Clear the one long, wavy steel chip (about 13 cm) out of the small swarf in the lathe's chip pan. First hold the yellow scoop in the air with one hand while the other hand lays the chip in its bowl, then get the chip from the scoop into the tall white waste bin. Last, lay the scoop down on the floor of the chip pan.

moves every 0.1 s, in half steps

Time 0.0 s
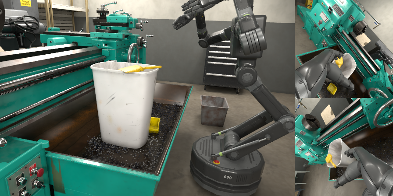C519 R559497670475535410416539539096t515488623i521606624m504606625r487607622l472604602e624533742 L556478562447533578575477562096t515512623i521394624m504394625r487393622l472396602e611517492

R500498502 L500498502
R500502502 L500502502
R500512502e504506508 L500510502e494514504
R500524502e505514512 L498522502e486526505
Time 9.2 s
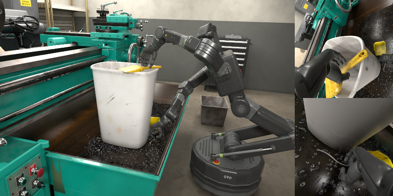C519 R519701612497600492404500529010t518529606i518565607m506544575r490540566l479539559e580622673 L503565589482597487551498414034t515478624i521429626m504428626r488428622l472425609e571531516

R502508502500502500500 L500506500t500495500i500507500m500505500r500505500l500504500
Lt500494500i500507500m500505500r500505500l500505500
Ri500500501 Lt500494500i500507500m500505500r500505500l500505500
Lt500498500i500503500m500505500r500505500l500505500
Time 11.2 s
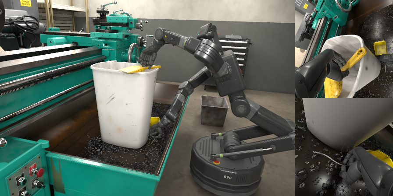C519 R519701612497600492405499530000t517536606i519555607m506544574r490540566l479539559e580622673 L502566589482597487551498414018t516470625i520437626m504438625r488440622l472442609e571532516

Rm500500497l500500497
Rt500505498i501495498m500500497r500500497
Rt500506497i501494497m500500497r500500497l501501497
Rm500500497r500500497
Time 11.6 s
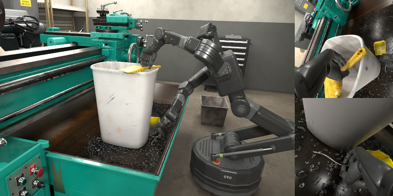C519 R519701612497600492405499530000t518536606i519554608m506544571r490540562l479539556e580622673 L502566589482597487551498414018t516470625i520437626m504438625r488440622l472442609e571532516

Rm500500497r500500497l501501498
R504500500m500500497r500501497l500500498
R504496500
R504490500m500500497r500501498l500500498 Lt501466485m501507497r500505498
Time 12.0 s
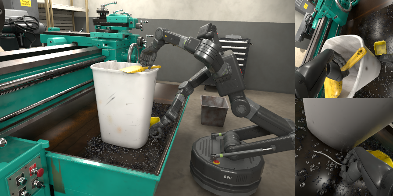C519 R519701612497600492405499530000t517536606i519554608m506544566r490540559l479540553e580622673 L502566589482597487551498414018t516470625i520437626m504438625r488440622l472442609e571532516

R506482500
R508474498t501504498i501495497m500500497r500501498l500501498
R512466499t501503499i501497499m500501499r500501499l500501499
R516460497m500501501r500501500l500501501
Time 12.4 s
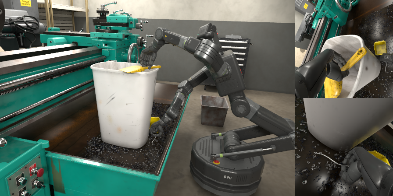C519 R520698612497600492405500530000t517536606i519554608m506544564r490541557l478541551e578621676 L502566589482597487551498414018t516470625i520437626m504437625r487441621l472442609e571532516

R518458495m500500502r500501502
R512468497t500503499i500497498m500500502r500500502l501500502 Lt500466486
R506484498m500500502
hold
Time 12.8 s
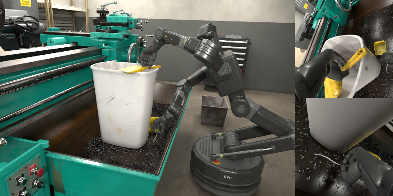C519 R523690611497600492405500530000t518536606i519554608m506544566r490542559l479541553e577619678 L502566589482597487551498414018t515470625i520437626m504437625r487441621l472442609e571532516

R502498500
hold
hold
hold
Ri501496498
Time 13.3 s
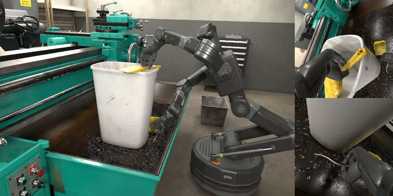C519 R523690611497600492405500530000t517536606i519554608m506544566r490542559l479541553e577619678 L502566589482597487551498414018t515470625i520437626m504437625r487441621l472442609e571532516

hold
Rm500500499 Lt499466485m500507498
Rt500504498
hold
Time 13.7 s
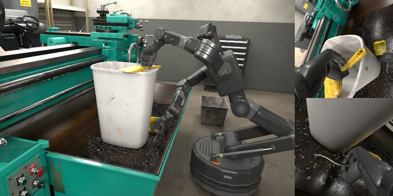C519 R523690611497600492405500530000t518536607i519554608m506544566r490542559l479541553e577619678 L502566589482597487551498414018t515470625i520437626m504437625r487441621l472442609e571532516

Rt500503498
Rm500500501
hold
hold
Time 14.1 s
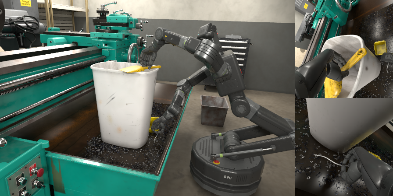C519 R523690611497600492405500530000t518536606i519554608m506544566r490542559l479541553e577619678 L502566589482597486551498414018t515470625i520437626m504437625r487441621l472442609e571532516

hold
hold
hold
hold
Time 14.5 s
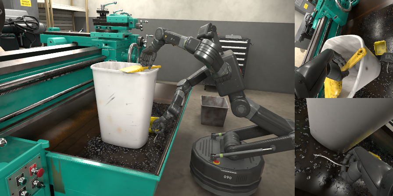C519 R523691611497600492405500530000t517536606i519554608m506544566r490542559l479541553e577619678 L502566589482597486551498414018t515470625i520437626m504437625r487441621l472442609e571532516

hold
hold
hold
hold
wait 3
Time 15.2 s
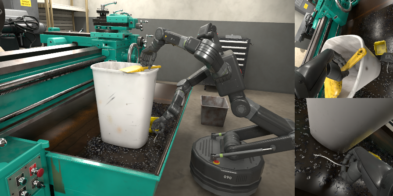C519 R523691611497600492405500530000t517536606i519554608m506544566r490542559l479541553e577619678 L502566589482597486551498414018t515470625i520437626m504437625r487441621l472442609e571532516

hold
hold
Lt498466486
hold
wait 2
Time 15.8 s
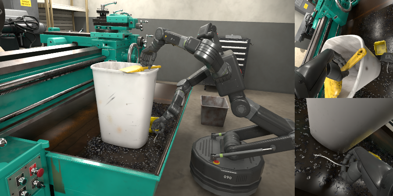C519 R523691611497600492405500530000t517536606i519554608m506544566r490542559l479541553e577619678 L502566589482597486552498414018t514470625i520437626m504437625r487441621l472442609e571532516

hold
hold
hold
hold
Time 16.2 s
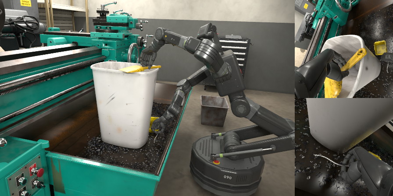C519 R523691611497600492405500530000t517536606i519554608m506544566r490542559l479541553e577619678 L502566589482597486552498414018t514470625i520437626m504437625r487441621l472442609e571532516

hold
hold
R504488500 L502492502
R508476500 L504484502
R514458499e495496512 L504468502
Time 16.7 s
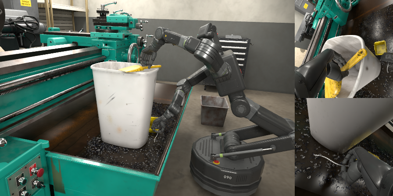C519 R524688611497600492405500530000t517536606i519554608m506544566r490542559l479541553e576618679 L502564589482597486551498414018t513470625i520437626m504437626r487440622l472442609e571531516

R520444497 L506456500502500500500
R524434497 L516446495506498496500t501467486m501509496
R522430499t500504498 L533438490514494493500
R517426515498496500500t501505498i501496498m500500499 L551434481525488487500
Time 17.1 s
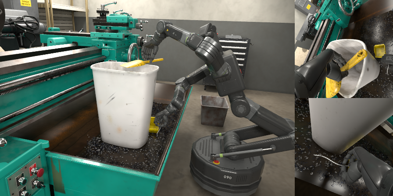C519 R528675610497600491405500530000t517536606i519554608m506544566r490542559l479541553e574615683 L506554588485598491553501415018t512470624i520438626m504437626r487439622l472442609e573530515

R506420536496492502500i501495497m500500498r500501499l500500499 L566434474531484482500
R494416560494486502500t501506497i501494497m500500497r499501498l500500498 L572436470537482480500t503467486
R486416573492482502500t500507497e486436601 L572440472541482480500
R483414581492480502500r500501498e493430608 L568444472545482479500
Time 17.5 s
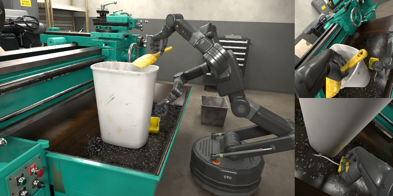C519 R528661619496599488403499523000t518536606i520554608m507544564r490542558l478541552e571606700 L519542584495599513563513423018t512470624i520438626m504437626r487439622l472442609e581537507

R483410583492482502500i500493496m500501499l500501499 L566444472549484481500
R485416575492484500500 L556452475547486483500
R484416571492484500500 L547458481547486485500
R486414571492484502500t501504498i501495498 L539464484547488487500
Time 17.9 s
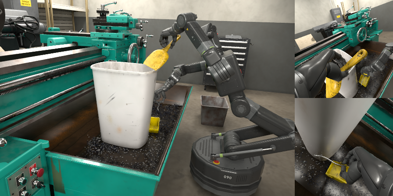C519 R524642636498598482400499510000t517536607i519554609m507545563r490543556l478542551e573593721 L532531579504588548574529439018t512470624i520438626m504437626r487439622l472442609e586552500

R486410573492486502500i501496498m500499502r500499501l501499501 L535470488549490489500
R486406571494488502500m500499503r500499502l501499502 L527474490549492489500t504467486m500509496
R488402569494488502500e537462556 L520478493549492489500
R490402566494488502500m500500502r500499502l500499502e535466548 L514484497549494491500
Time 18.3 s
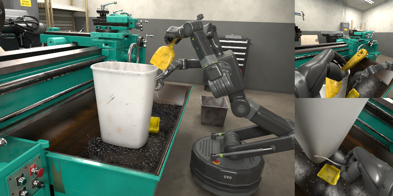C519 R520620652498597476400498498000t517536607i519554609m507544565r490542558l479541552e581583736 L538524578506561579582543461018t513470625i520438626m504437626r487440622l472442609e587570498

R490400566494488502500 L512488501551496491500
R488398561494488502500 L506492502551496491500
R490398558494490500500 L502494506549498493500e513574509
R493400554494492500500 L497500510549500493500
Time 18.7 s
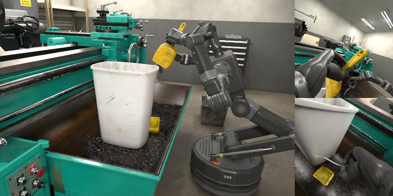C519 R517599665500596471401497490000t517536607i519554609m507544566r490541559l478540554e588573744 L539521579506527596585549481018t513470625i520438626m504437626r487440622l472442609e588587499

R493398550496492502500 L493502512551500491500
R495398548496492502500 L487506515551502491500
R495392546496494502500 L485508519551502493500
R495388542498494502500 L485510523551502493500
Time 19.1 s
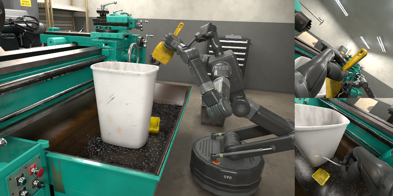C519 R516577675501595468401495485000t517536607i519554609m507544566r490541559l478540554e591565746 L536521582508490599588548498018t513470625i520438626m504437626r487440622l472442609e591600503

R498386536498494502500 L484510525549504491500
R498388530498494502500 L482510525549506491500t504466486
R498390526500496502500 L480512527549506491500
R501392518500496504500 L480514529547506489500
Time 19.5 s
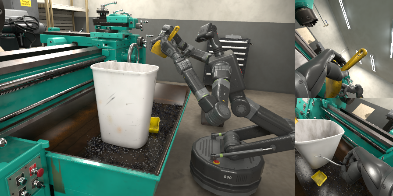C519 R515553682501594467402494481000t517536607i519554609m507544566r490541559l478540554e589554743 L532523587510454588591540511018t514470625i520438626m504437625r487440622l472442609e590607506

R503390510500496504500 L480514531547508489500e456526529
R504390500502496504500 L482512531545508489500e445536543
R503388490506498504500 L482512533543508487500e442544557
R508388472508498504500 L486512535543508487500e444550571
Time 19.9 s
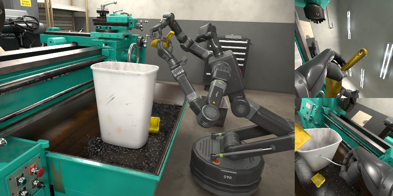C519 R515529682499595469403492478000t517536607i519554609m507544566r490541559l478540554e586540735 L527525593509426567595527517018t514470625i520438626m504437625r487440622l472442609e580614515

R511396455508498504500 L488512535543510487500
R510412436510498507500i501495497 L488514539543510485500
R509428422512498507500 L489512543543512483500
R509452412514496507500t501505497m500500499r499501499l500501499 L493508542541510482500
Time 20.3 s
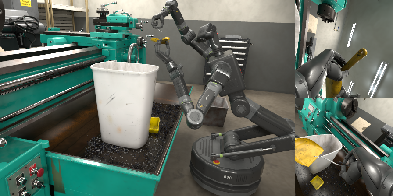C519 R516512672496597474404490475000t518536607i519553609m507544566r490541559l478540554e584524719 L524527599505410542598513517018t514470625i520438626m504437625r487440622l472442609e569627537

R510470406514496507500t500504498 L496506538537510484500
R510486404514496507500i500496497 L498504528527508488500
R510494408512496507500m500500501l501500501 L501502518516504493500
R508498430508498506500r500499501 L502500508508502496500
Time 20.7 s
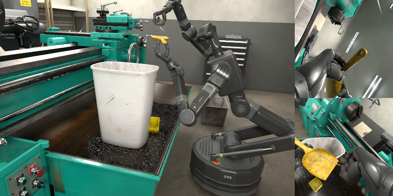C519 R518507650492599485405488471000t517536607i519554609m507544566r490542558l478541553e583517705 L523529605497402518599499512018t514470625i520438626m504437625r487441622l472442609e565634556

R505500456506498504500
R503500482
hold
R504498502
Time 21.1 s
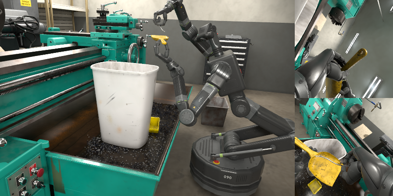C519 R518507644490599488406487470000t517536607i519554609m507544566r490541559l479541554e583516701 L523529605496401517599498512018t514470625i520438626m504437625r487441622l472442609e565635557

hold
hold
Rt501505498
R504498500i501495497r500501499l500500499
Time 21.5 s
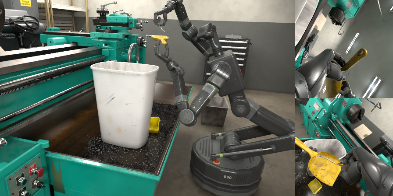C519 R518507644490599488406487470000t517536607i519554609m507544566r490541559l479541554e583516701 L523529605497402517599498512018t514470625i520438626m504437625r487441622l472442609e565635557

R506500502m500500499
hold
R504498502 Lt505467486
hold
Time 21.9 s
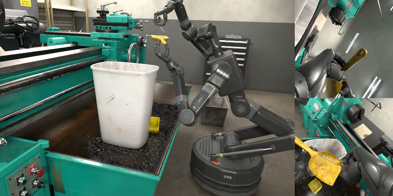C519 R519507644490599488406487470000t517536607i519554609m507544566r490542558l478541553e583516702 L523529605497402517599498512018t514470625i520438626m504437625r487441622l472442609e565635557

hold
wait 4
Lt502467486
hold
hold
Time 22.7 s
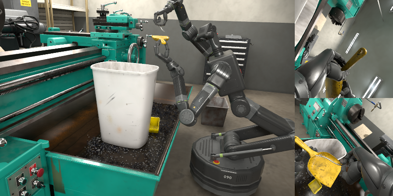C519 R519507644490599488406487470000t517536607i519554609m507544565r490542558l478541553e583516702 L523529605497402517599498512018t515470625i520438626m504437625r487442621l472442609e565635557

hold
hold
hold
hold
hold
hold
hold
hold
hold
hold
hold
hold
hold
Lt501467486
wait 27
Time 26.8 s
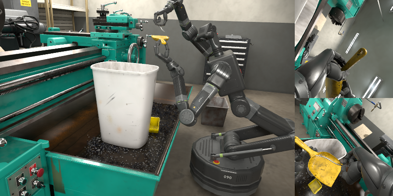C519 R519507644490599488406487470000t517536607i519554609m507544565r490542558l478541553e583516702 L523529605497402517599498512018t515470625i520438626m504437625r487441621l472442609e565635557

Lt500467486i500523490
hold
hold
Lt502466486i495518493
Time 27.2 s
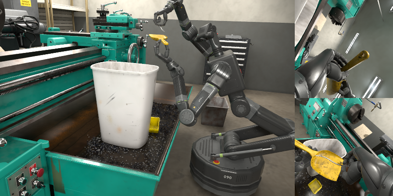C519 R519507644490599488406487470000t517536607i519554609m507544565r490542558l478541553e583516702 L523529605497402517599498512018t512472625i526440626m504437625r487439622l472442609e565635557

hold
hold
Lt504466487i498520492
hold
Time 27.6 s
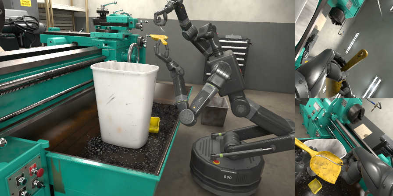C519 R519507644490599488406487470000t517536607i519554609m507544565r490542558l478541553e583516702 L523529605497402517599498512018t513471625i522439626m504437625r487440622l472442609e565635557

hold
hold
hold
Lt505466486r501506497
hold
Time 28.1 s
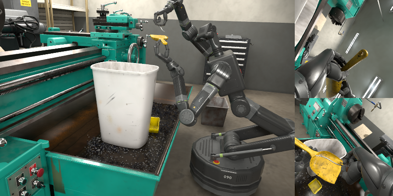C519 R519507644490599488406487470000t517536607i519554609m507544565r490542558l478541553e583516702 L523529605497402517599498512018t513471625i523439626m504437625r487440621l472442609e565635557

hold
Lr501504498
hold
hold
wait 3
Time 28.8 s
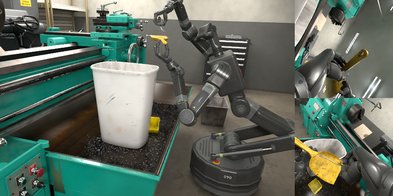C519 R519507644490599488406487470000t517536607i519554609m507544565r490542558l478541553e583516702 L523529605497402517599498512018t514471625i523439626m504437625r488440621l472442609e565635557

R502498500
R500504500500498496500
R498510500498496492500
R494522500497492486500 Lt505466486i497521491r500503499
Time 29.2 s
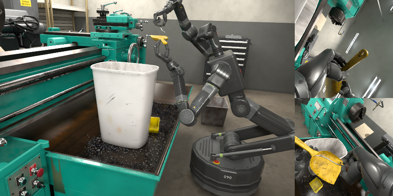C519 R518508644494599487406490468000t517536607i519554609m507544565r490542558l478541553e582517701 L523529605497402517599499512018t514471625i523439626m504437625r488440621l472442609e565635557

R490532499495488482500
R488538497495488480500
R488540497495490480500
R494534498497492486500 Li500523490
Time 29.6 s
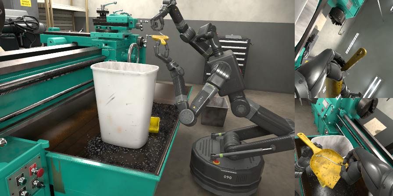C519 R516515643507599485408501462000t517536607i519554609m507544565r490542558l478541553e578521698 L522529605496402517599498512018t514471625i520438626m504438625r488441620l472442609e565635557

R498528500498494492500
R502520502
R502516502
R502512502
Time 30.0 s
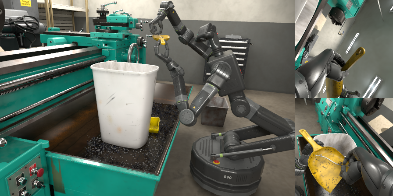C519 R515522643513598484409505458000t517536607i519554609m507544565r490542558l478541553e576524700 L523529605497402517599498512018t514471625i518438626m504438625r488442620l472442609e565635557

R502508502
Rt500503498i500499498m500500502r500499501l501499501
Rt500498499i499505499m500498504r500498503l501499504 Li502524490r500499501
Rt500495501i499508499m500498506r500499503l500499504
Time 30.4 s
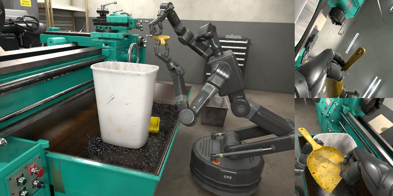C519 R515523643513598484409505458000t517536606i519555608m507544567r490541560l479540554e576525701 L523529605497402517599498512018t514471625i519438626m504438625r488442620l472442609e565635557

Rt500495500i499509500m500498505r500497504
Ri499505500m500500502r500498503l500500502 Li498522491r500501500
Rm500500502r500499503
Rm500502502l500500502
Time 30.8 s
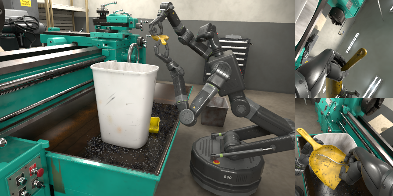C519 R515523643513598484409505458006t517532606i518563608m507542572r490539564l478540558e576525701 L523529605497402517599498512018t514471625i521438626m504438625r487441621l472442609e565635557

R504496500m500501502r500501501
R504490502r500501501l501500501
R504482506r500501501
R501470512l501499501
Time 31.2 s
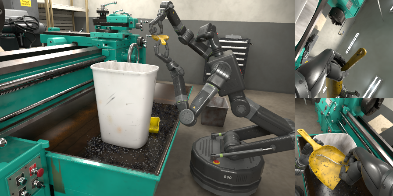C519 R515521643513598484409505459006t517532606i518563608m507543574r490540566l479540559e576524700 L523529605496402517599498512018t514471625i521438626m504438625r487441621l472442609e565635557

R501460516
R501454518
R501456518e523462457
R503466514e520468461
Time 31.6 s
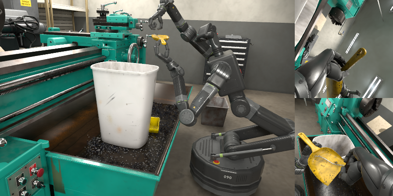C519 R515513647514598484409506458007t517531606i518563608m507543574r490540566l479539560e580517692 L523529605497402517599498512018t514471625i521438626m504438625r487441621l472442609e565635557

R503476510e512482471
hold
hold
hold
